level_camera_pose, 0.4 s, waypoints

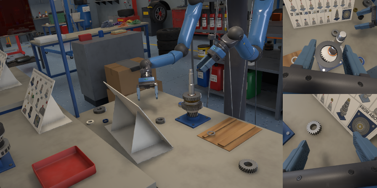R -26 580 1390, -3 68 -73, -100 0 4, 94. L 263 388 1250, -76 65 -7, -8 0 100, 57. Base. Camera 695, -4 37 93, 99 11 0
R493645598497568427400500504094 L566597563424565493492500600057 B500500500

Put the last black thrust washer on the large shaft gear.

L552594568424564494492500600045
